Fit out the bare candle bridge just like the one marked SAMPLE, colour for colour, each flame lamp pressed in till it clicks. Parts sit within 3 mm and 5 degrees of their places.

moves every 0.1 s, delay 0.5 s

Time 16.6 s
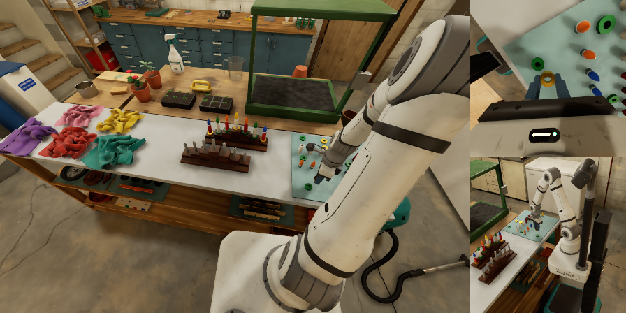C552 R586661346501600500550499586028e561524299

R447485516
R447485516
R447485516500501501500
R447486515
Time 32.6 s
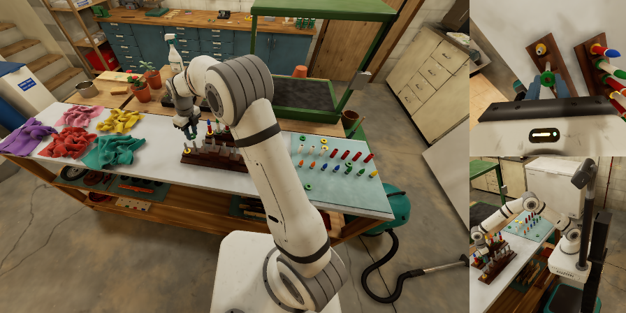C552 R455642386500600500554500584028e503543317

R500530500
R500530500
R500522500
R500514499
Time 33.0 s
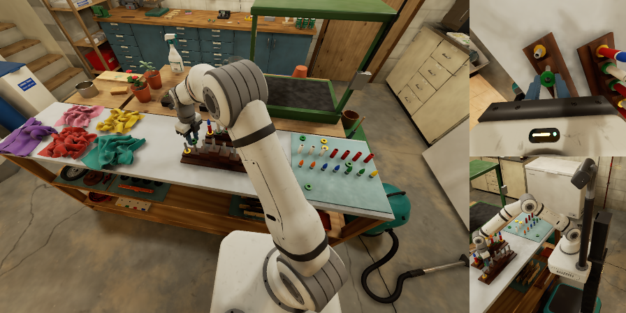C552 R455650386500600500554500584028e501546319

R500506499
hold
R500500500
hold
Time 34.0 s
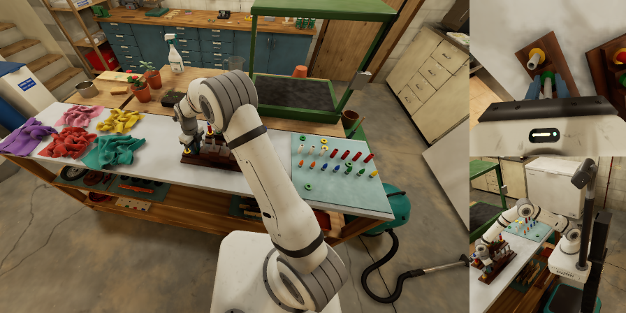C552 R455664386500600500554500584028e498552323

hold
hold
R500489500
R500476500
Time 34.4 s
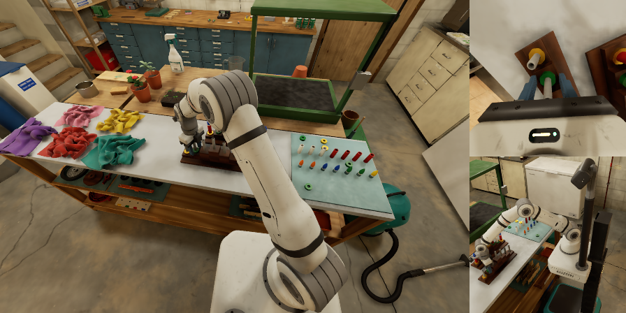C552 R455664386500600500554500584045e498552323

R500460500
R502451499
R509448497500498500500
R519452493500496500500
R533463488500495500500
R544474485500495500500
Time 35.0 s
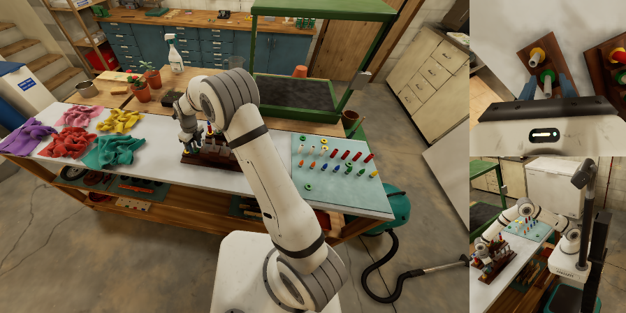C552 R455657386500600500554500584045e500548320

R551485483500494500500
R553492483500494500500
R553497482500495499500
R553500482500495499500
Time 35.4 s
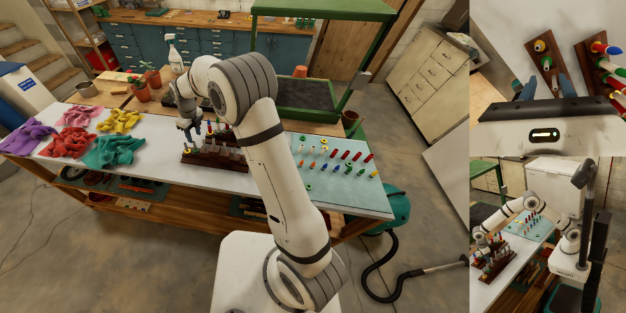C552 R460636384500600500551500586045e509537312

R553502482499494499500
R553504482499495500500
R553506482500495500500
R553508482500495499500
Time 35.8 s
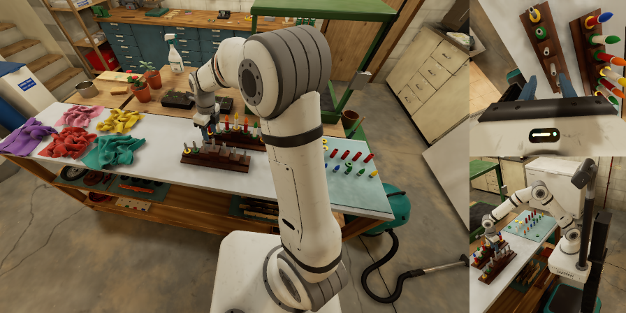C552 R482631377499600501544500590045e522527302

R553509482500494499500
R552510483500494499500
R552511483500495499500
R552513482500495499500
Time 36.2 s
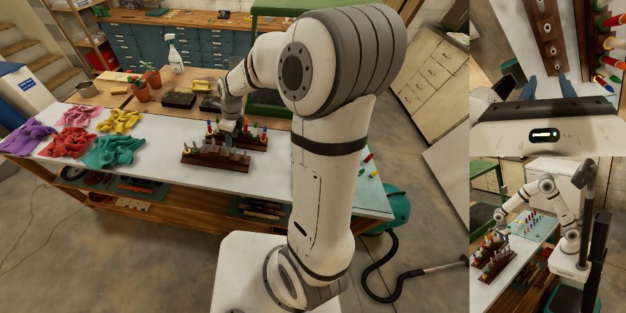C552 R505632369499600500537500593045e532521294

R551515482500495500500
R551516483500495500500
R551518484500494499500
R550520484500494499500
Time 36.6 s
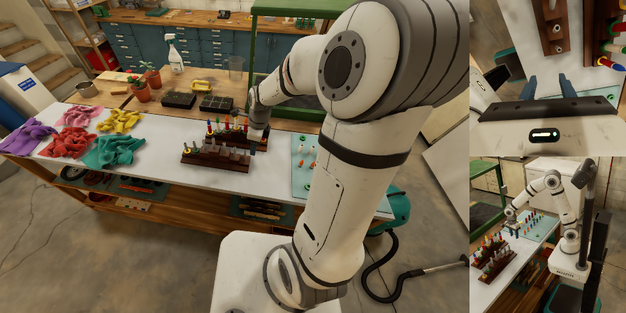C552 R527636361500600500529500596045e539519289

R549522484500495499500
R548524484500495499500
R546528485500495499500
R543532487500495499500
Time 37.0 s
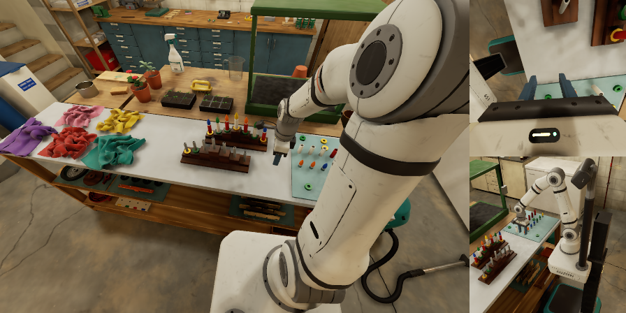C552 R549642354499600500521500598045e546519288

R535537489500495499500
R526538492500495499500
R515531495500496499500
R507521498500498499500
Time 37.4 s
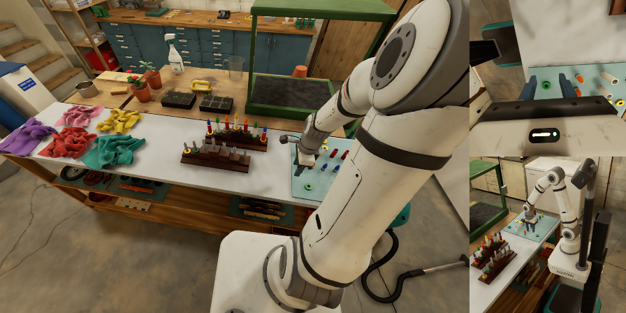C552 R570652347499600500513500599045e555521293

R502511500
hold
hold
hold
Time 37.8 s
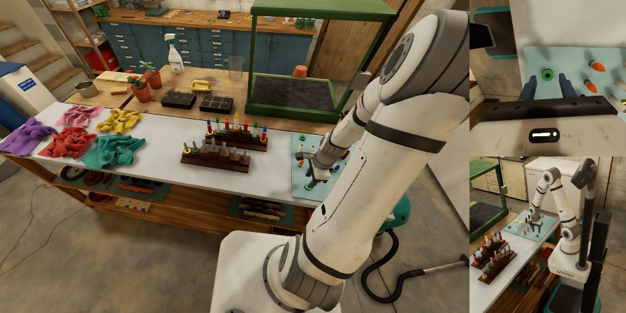C552 R583667342499600500506500600045e565527303

hold
hold
hold
R500503500
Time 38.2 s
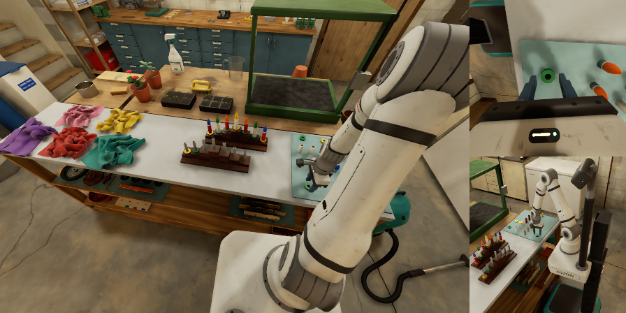C552 R584672342500600500505500600045e566529306

R500507500500501500500
R500509500
R500508500500501500500
R500505500
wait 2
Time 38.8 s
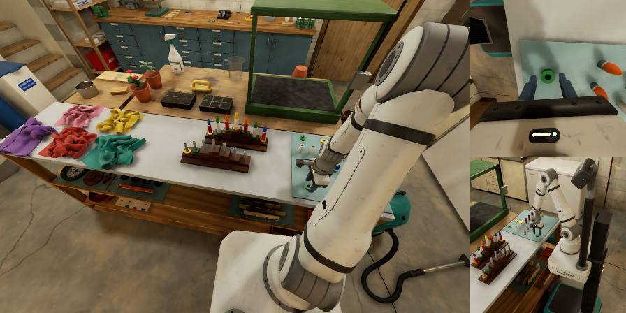C552 R584673342500600500505500600045e567530307

hold
R500499500500500500460
R500500500500500500460
R500500500500500500460
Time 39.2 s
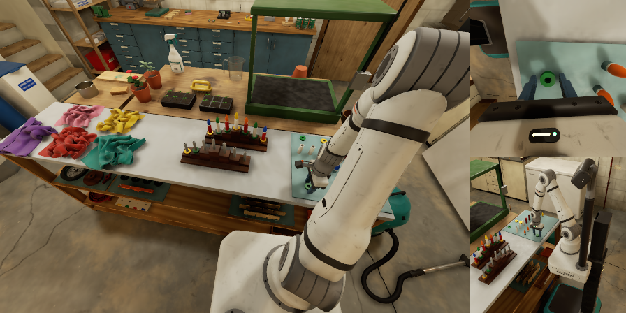C552 R584675342500600500506500600045e568531309

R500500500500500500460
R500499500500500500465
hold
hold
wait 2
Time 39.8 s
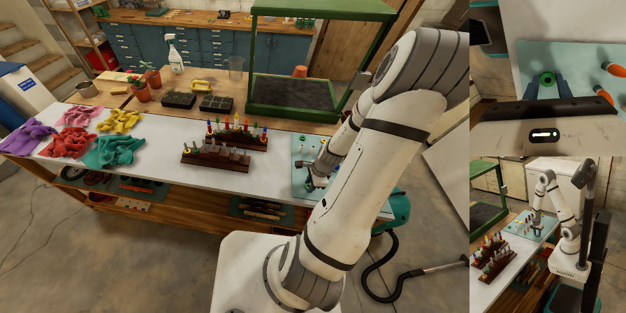C552 R584675342500600500506500600029e568531309

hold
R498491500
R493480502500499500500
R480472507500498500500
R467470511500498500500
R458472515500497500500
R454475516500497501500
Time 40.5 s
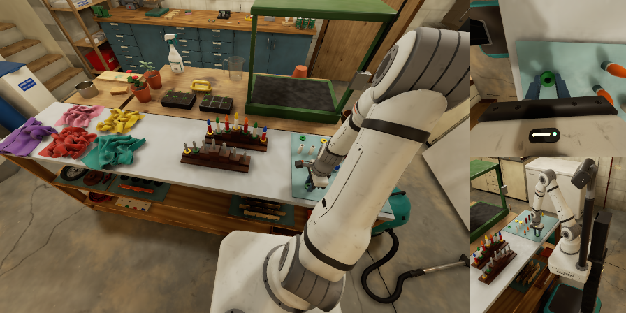C552 R584674342500600500506500600028e567530308

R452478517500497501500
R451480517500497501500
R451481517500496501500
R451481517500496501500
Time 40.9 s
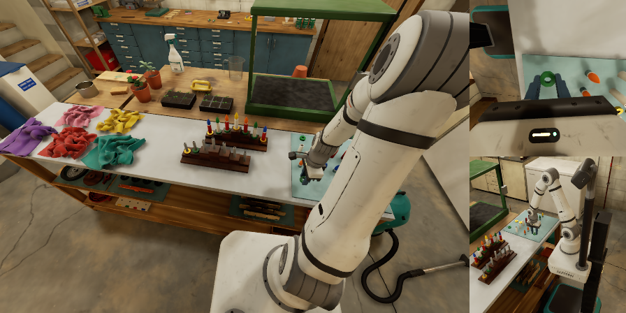C552 R572662347501600500503500600029e556524300

R451482517500497501500
R450483518500497501500
R450484518500497501500
R450485518500497501500
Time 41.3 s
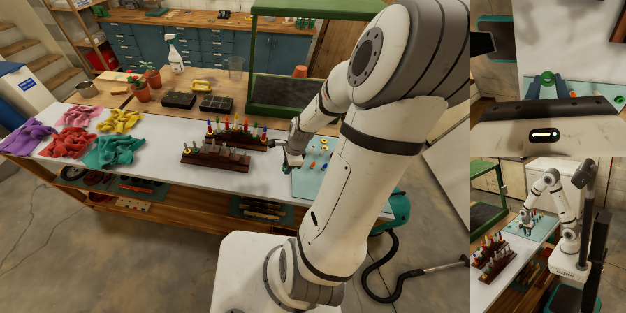C552 R551653354501600500498500600028e546521296

R450485518500497501500
R449485518500497501500
R449486518499497500500
R450486518500496500500
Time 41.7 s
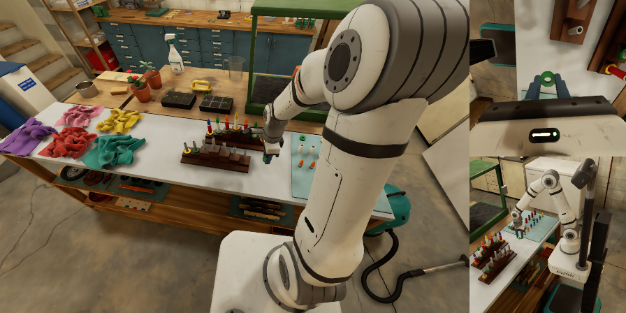C552 R530645361501600500493500600028e538521295

R450487518500496501500
R450487517500497501500
R449488518500497501500
R450489518500497501500
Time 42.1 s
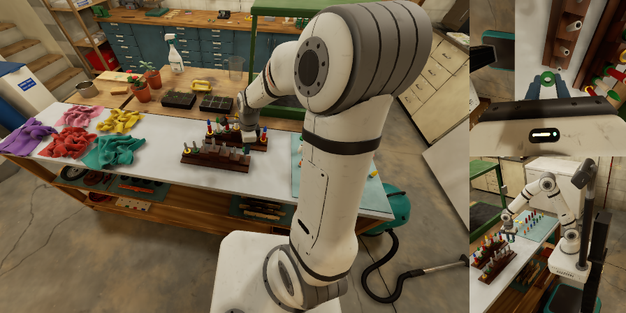C552 R509639369501600500489500599028e531523298

R453490516500497500500
R457493515500497500500
R468497511
R481501507500499501500
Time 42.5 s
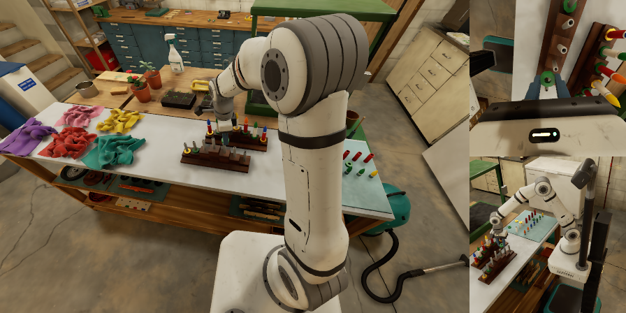C552 R487633376500600500484500599028e522528304

R492501503
hold
hold
R500500500
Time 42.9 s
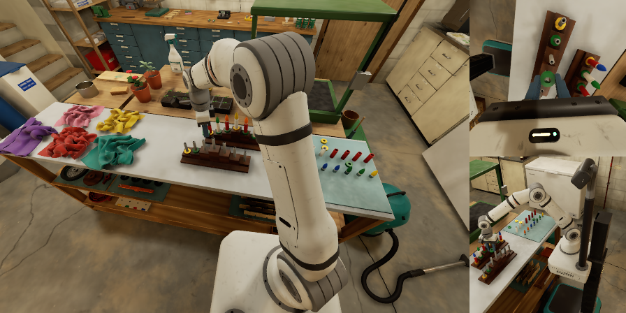C552 R469630382501600500480501598028e513534310

hold
hold
hold
R501508500
R500518500
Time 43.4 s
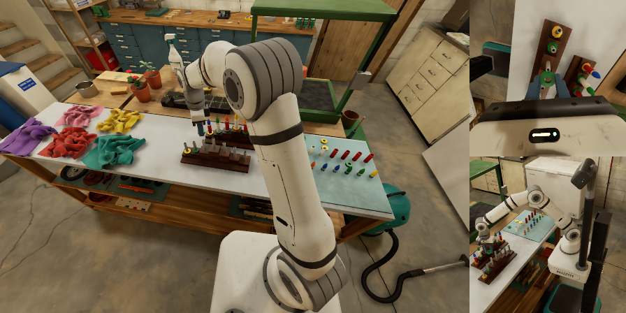C552 R467631383500600500479500598028e511535311

R500524501
R500525500
R501520500
R500514500
R500518500
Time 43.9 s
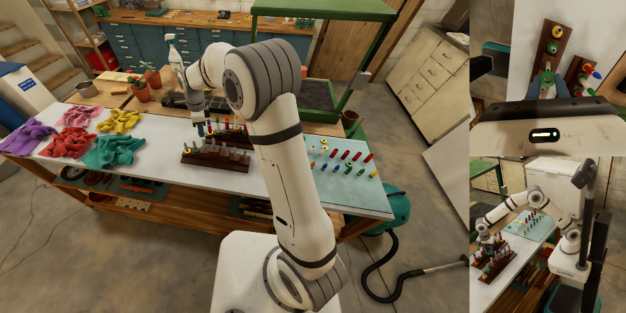C552 R467634384500600500479500598028e511536312

R500525499
R500530500
R500529500
R500522500
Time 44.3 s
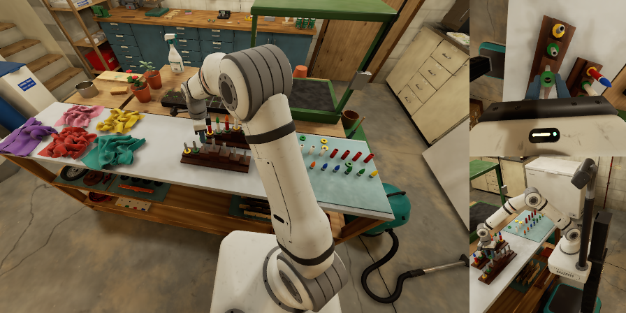C552 R467643384500600500479500598028e509538314

R500514500
R500506500
hold
hold
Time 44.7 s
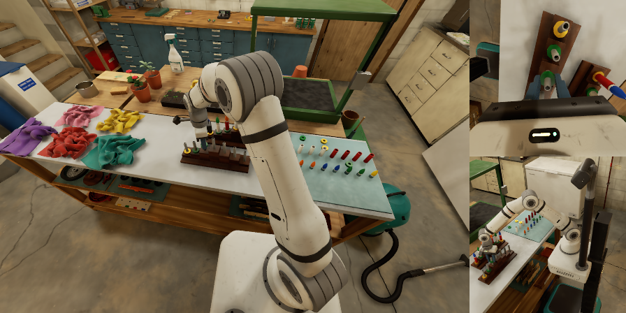C552 R467655384500600500479500598028e507543318

R501500499500500500517
hold
R500500500
hold
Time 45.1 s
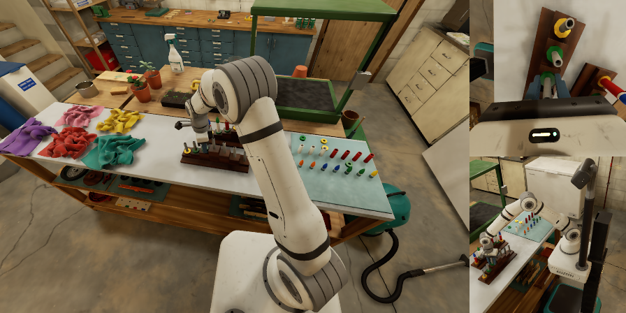C552 R467659384500600500479500598028e506544320

hold
hold
hold
hold
R500488500
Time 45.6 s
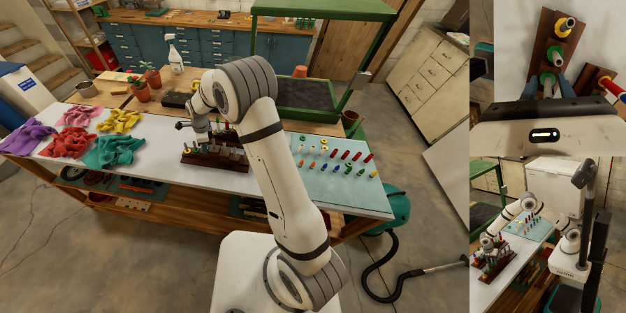C552 R467659384500600500479500598045e506544320

R500475500
R500459499
R503450500
R515451502500498500500
R531460503500497500500
R545474504500497500500
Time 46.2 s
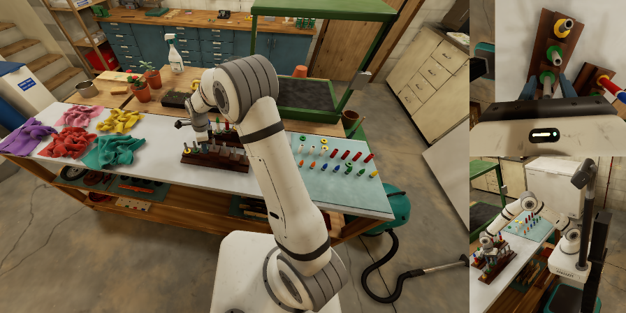C552 R467654384500600500479500598045e507542318

R553486505500497500500
R556495506500497499500
R557500506500497499500
R557503506500496500500
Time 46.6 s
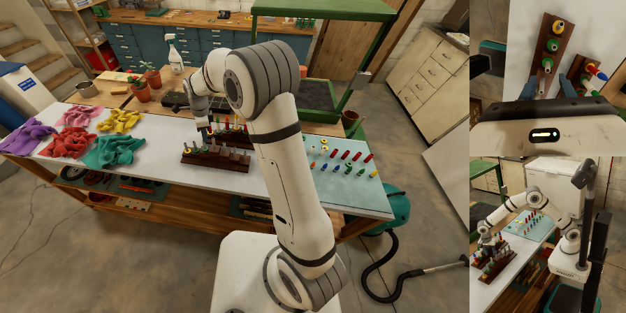C552 R473634384500600500477500597045e514534311

R557505506500496500500
R557506505500497499500
R557507505500497499500
R557508506500497499500
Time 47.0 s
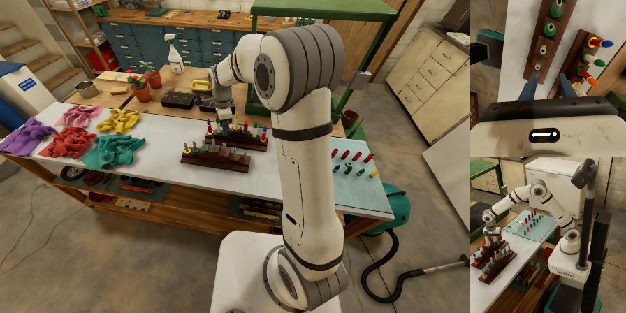C552 R497631387500600500473500596045e525530309

R557509506500497500500
R556510506500497500500
R556511505500497499500
R556511505500497499500
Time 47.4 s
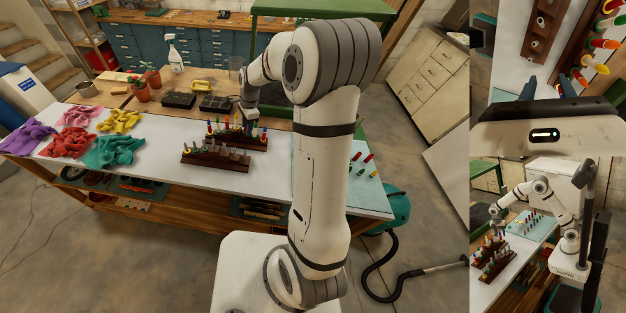C552 R521633389500600500468500595045e535528309

R556512506501497499500
R556512506501496500500
R556512506500496500500
R556513506500497499500
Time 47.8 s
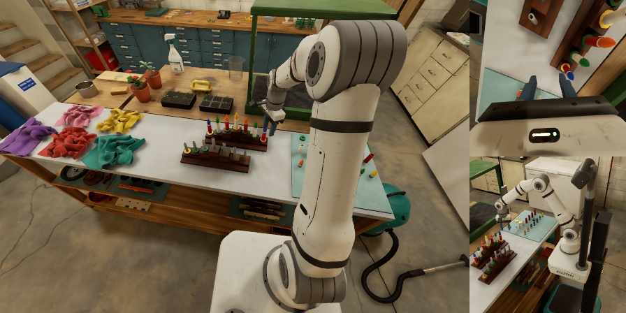C552 R546638392499600500463500593045e544530313

R556514506500497499500
R556514505500497499500
R555514505500497499500
R555515505501497500500
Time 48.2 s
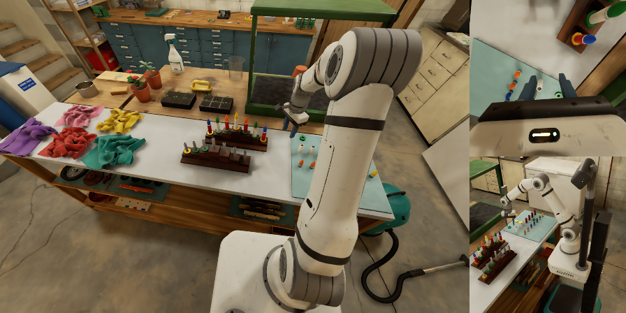C552 R570643394499600500458500591045e555534317

R554516506501497500500
R552516506500497499500
R546516505500497499500
R533514503
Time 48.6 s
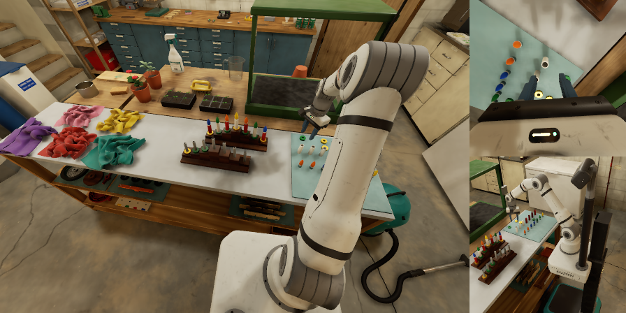C552 R594649396500600499454500589045e566541323

R521510502501499500500
R509505501
R502502500500499499500
hold
